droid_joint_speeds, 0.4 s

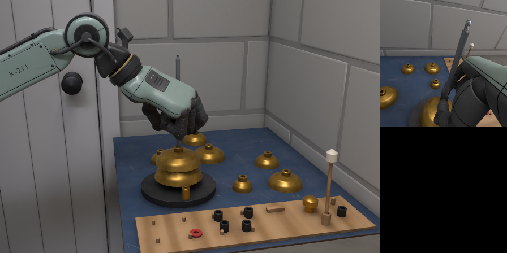R joints 5 -1 116 -1 -72 38, 597 -6 128, 23 34 -91, 82 -57 0, 2, tips 22 40 128, 25 68 131, 8 54 75, -13 51 68. Torso joints 771. Base. Camera 410 -749 400, 26 91 -32, 96 -27 0

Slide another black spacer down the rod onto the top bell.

[0.00, -0.04, -0.14, 0.00, 0.19, 0.00, 1.00, 0.002, 0.000, 0.000, 0.000, 0.000, 0.000, 0.000, 0.000, 0.000, 0.000, 0.000, 0.000, 0.000, 0.000, 0.000, 0.000]
